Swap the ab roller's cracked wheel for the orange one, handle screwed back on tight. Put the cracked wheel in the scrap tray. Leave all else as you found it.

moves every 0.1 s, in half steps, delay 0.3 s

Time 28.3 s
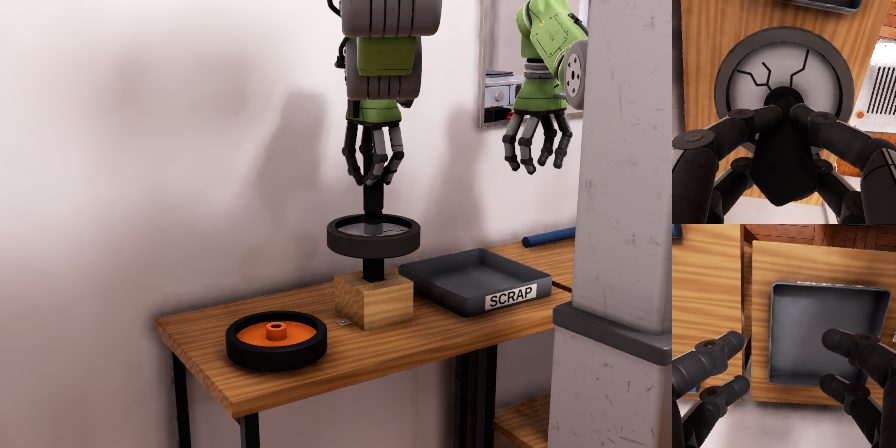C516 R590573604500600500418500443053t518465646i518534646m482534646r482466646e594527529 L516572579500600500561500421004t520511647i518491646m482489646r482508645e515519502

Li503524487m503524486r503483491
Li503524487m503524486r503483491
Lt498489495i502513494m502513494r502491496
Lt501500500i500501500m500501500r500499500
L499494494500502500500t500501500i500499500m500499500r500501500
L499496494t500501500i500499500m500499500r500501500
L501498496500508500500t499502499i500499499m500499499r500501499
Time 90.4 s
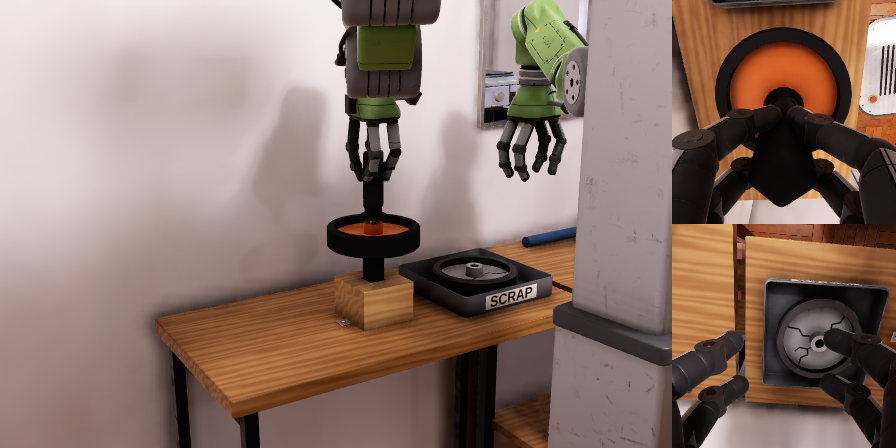C516 R588576604500600500419500442055t518465647i518536647m482535647r482465647e593529528 L516571579500600500543500410002t518509646i518490646m482490646r482509645e515518502

L499500494502598501500i504534479m504534477r504470482
L498500496502604501500i504534479m504534477r504470482
L500500497499604502500i504534480m504534477r504470482
L500500497499604502500i504534480m504534477r504470482
L500500497500604500500i504534480m504534477r504470482
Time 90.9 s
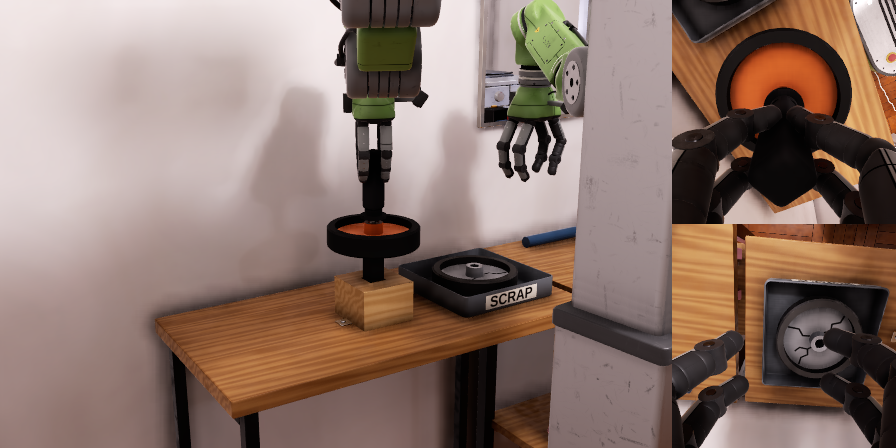C516 R588576604500600500419500442055t518465647i518536647m482535647r482465647e593529528 L516571579500600501492501400002t518509646i518490646m482490646r482509645e515518502

L500500497500604500500i504534480m504534477r504470482
L500500497502606501500i504534480m504534477r504470482
L500500497502604501500i504534480m504534477r504470482
L501500496502604501500i504534480m504534477r504470482
L500500497500606500500i504534480m504534477r504470482
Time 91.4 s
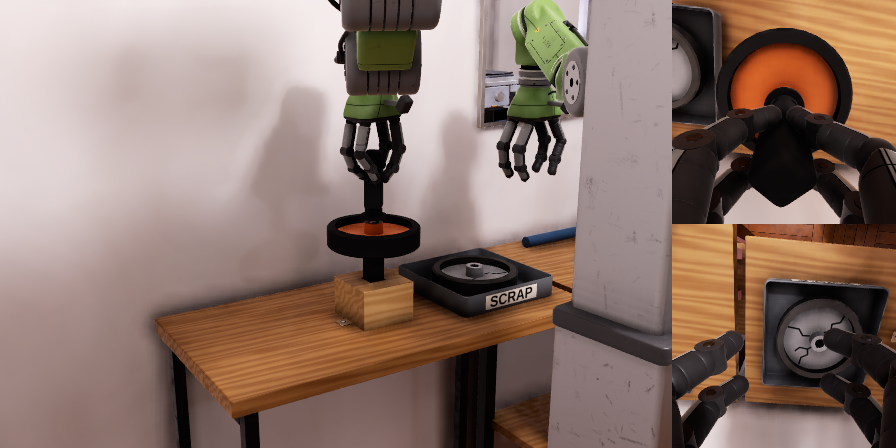C516 R588576604500600500419500442055t518465647i518536647m482535647r482465647e593529528 L516571579500600500413500451002t518509646i518490646m482490646r482509645e515517502

L500500497500606500500i504533480m504534477r504470482
L500500497503604500500i504534480m504534477r504470482
L501500496503604500500i504534480m504534477r504470482
L501500496500604500500i504534480m504534477r504470482
L501500496500604500500i504533480m504534477r504470482
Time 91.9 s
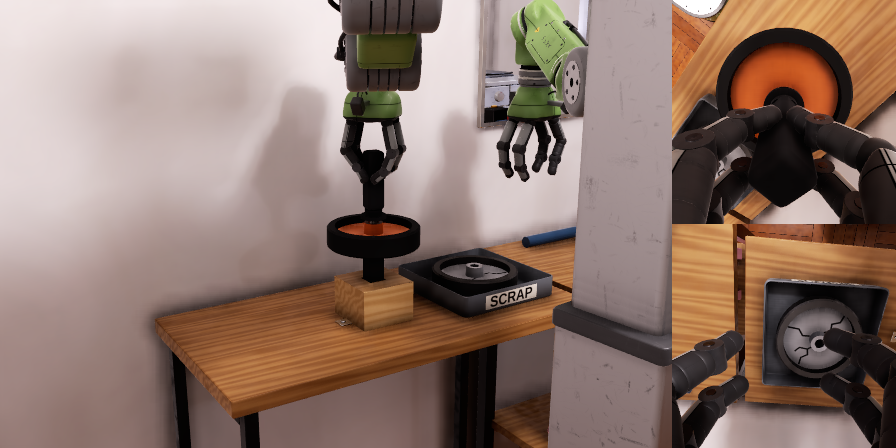C516 R588576604500600500419500442055t518465647i518536647m482535647r482465647e593529528 L516571579500600500411500546002t518509646i518490646m482490646r482509646e515516503

L500500497501604498500i504534480m504534477r504470482
L500500497501604498500i504534480m504534477r504470482
L501500496501604498500i504534480m504534477r504470482
L501500496501604498500i504534480m504534477r504470482e501500498
L501500496500606500500i504534480m504534477r504470482
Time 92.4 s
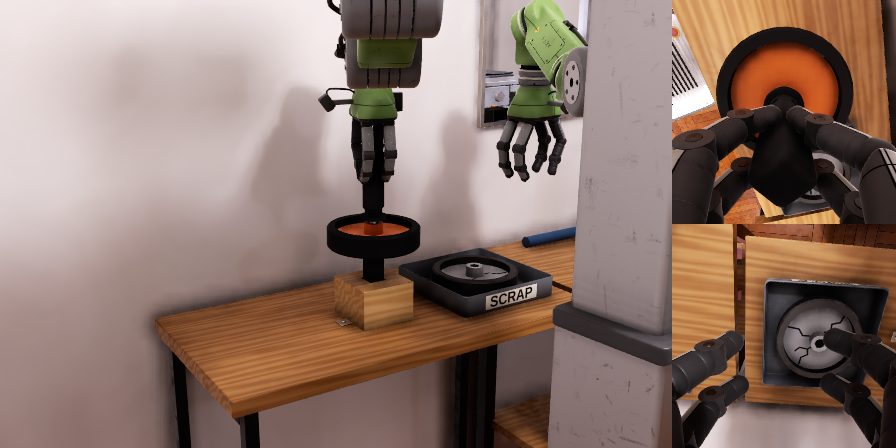C516 R588576604500600500419500442055t518465647i518536647m482535647r482465647e593529528 L516571579500600500489500599002t518509646i518490646m482490646r482509646e515515502

L501500496500604500500i504534480m504534477r504470482
L500500497501604498500i504534480m504534477r504470482
L500500497501604498500i504534480m504534477r504470482
L501500496500604500500i504534480m504534477r504470482
L500500497500606500500i504534480m504534477r504470482
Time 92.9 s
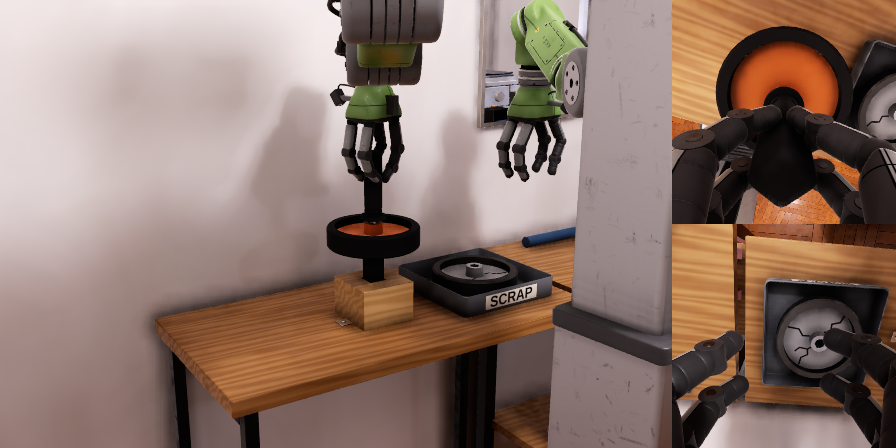C516 R588576604500600500419500442055t518465647i518536647m482535647r482465647e593529528 L516571579499600500577501564002t518509646i518490646m482490646r482509645e515514502

L500500497498606499500i504534480m504534477r504470482
L500500497500588500500i504534480m504534477r504470482
L500500497500556500500i504534480m504534477r504470482
L500500497500536500500i504533480m504534477r504470482
L500500497500530500500i504534480m504534477r504470482
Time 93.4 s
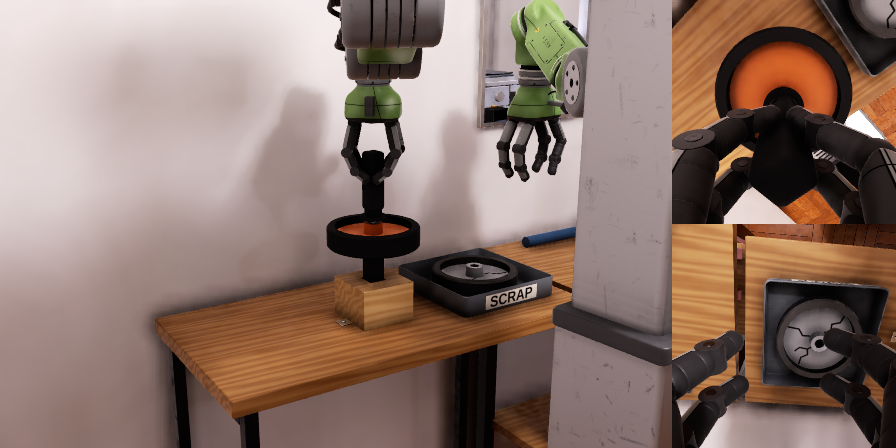C516 R588576604500600500419500442055t518465647i518536647m482535647r482465647e593529528 L516571579500600500596500471002t518509646i518490646m482490646r482509645e515512502

L500500497500528500500i504533480m504534477r504470482
L500500497500528500500i504533480m504534477r504470482
L498500499500528500500i504534480m504534477r504470482
L500500497500524500500i504533480m504534477r504470482
Re500502503 Li504533480m504534477r504470482e500430510
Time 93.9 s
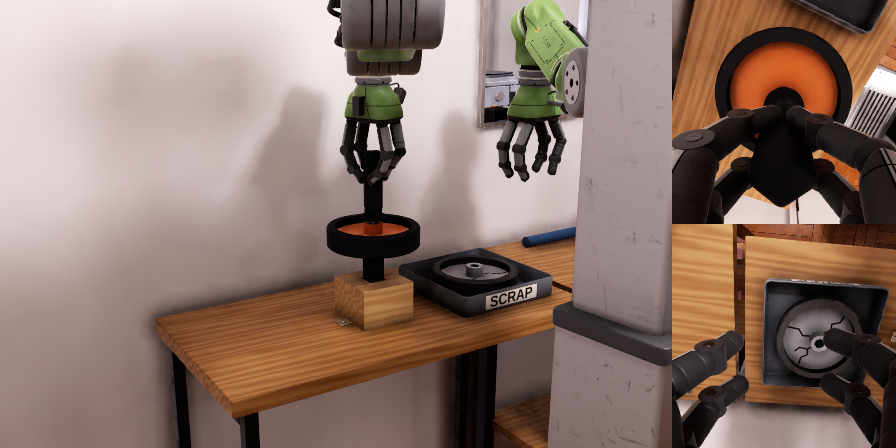C516 R588576604500600500419500442055t518465647i518536647m482535647r482465647e593529528 L516571579500600501577501436002t518509646i518490646m482490646r482509645e515511501

Li504533480m504534477r504470482
L498500496500500500500i504533480m504534477r504470482
Li504533480m504534477r504470482
Li504533480m504534477r504470482
Lt498484492i503522490m503522488r503481491
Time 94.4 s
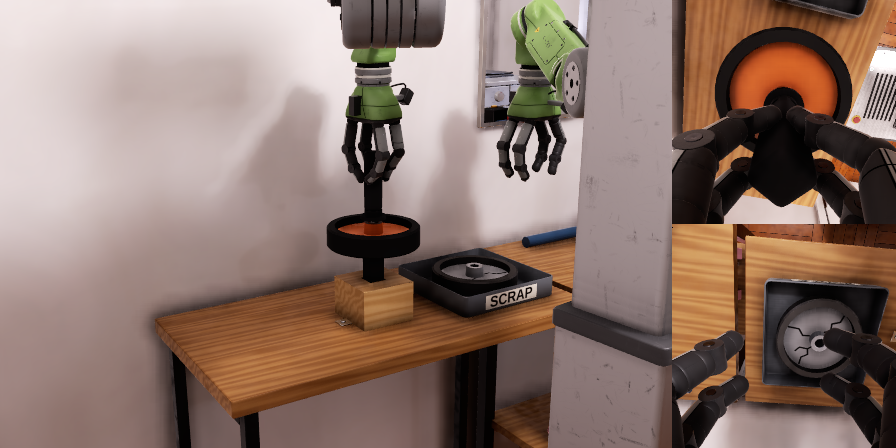C516 R588576604500600500419500442055t518465647i518536647m482535647r482465647e593530528 L516571580500600501565501424002t518509646i518490646m482490645r482509645e515497502

Lt500497499i501504499m501504499r501496499
L499498494500498500500t500501500i500499500m500499500r500501500
Lt500501500i500499500m500499500r500501500
L498498496500492500500t500501499i500499499m500499499r500501499e499508504
Re499500504 L498498496500480500500t500502499i500498499m500498499r500502499e499518504
L498498496500460500500t499508500i500492500m500493500r500508500
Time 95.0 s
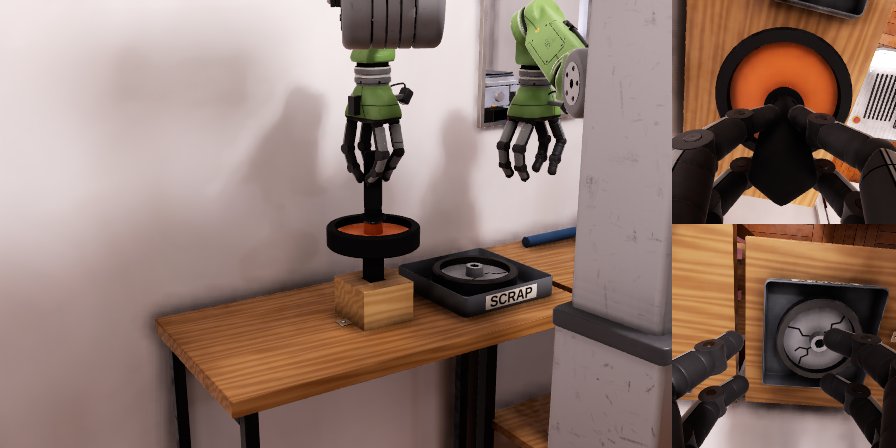C516 R588576604500600500419500442055t518465647i518536647m482535647r482465647e593530528 L516571579500600501566501425006t519510647i518489647m482488646r482511646e515497502

L500498497500428500500t499515500i500484500m500485500r500516500
L500498497500402500500t499516500i500487501r500514501
L500498497500394500500t500507500i500493500m500494501r500507501
L500498497500392500500t501500500
L500498497500392500500
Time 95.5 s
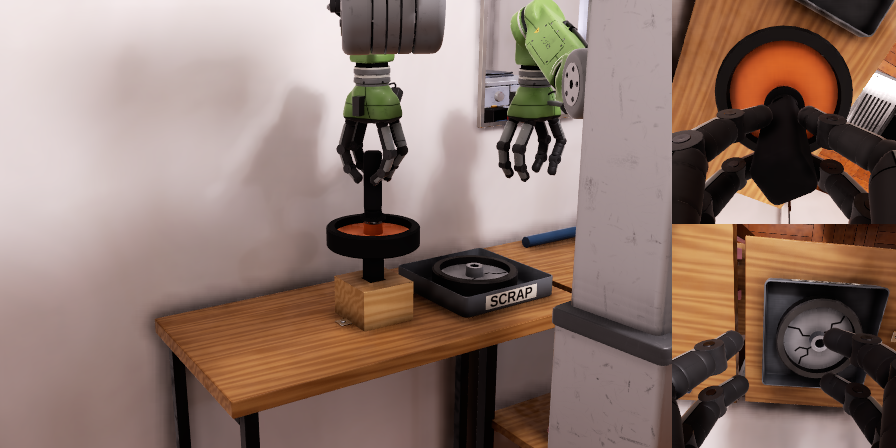C516 R588576604500600500419500442055t518465647i518536647m482535647r482465647e593530528 L516571579500600500587500450023t518520646i518481646m482480646r482519646e515501502

L501498496500392500500t500498500m500501500
L499498494500392500500
L498498496500394500500
L500500497500392500500
L500498497500392500500
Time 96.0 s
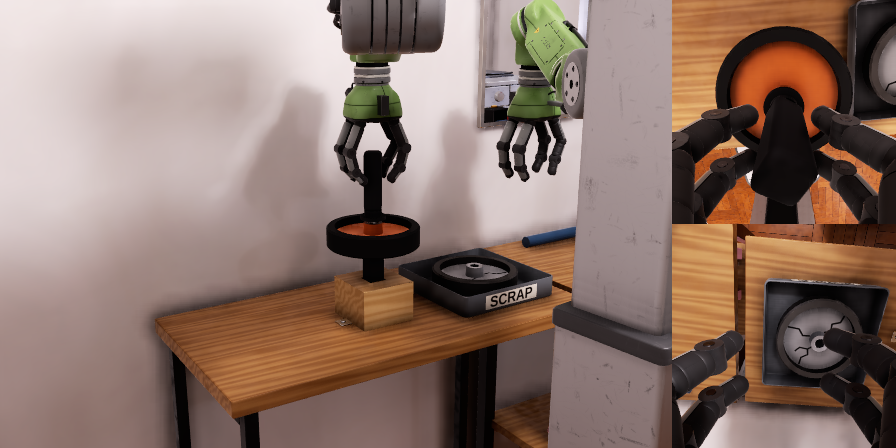C516 R588576604500600500419500442055t518465647i518536647m482535647r482465647e593530528 L516571579500600500588500547036t519526646i518474646m482474647r482526647e515505502

L501498496500392500500
L500498497502392501500
L500498497500392500500
L500498497500394500500
L498498496500394500500
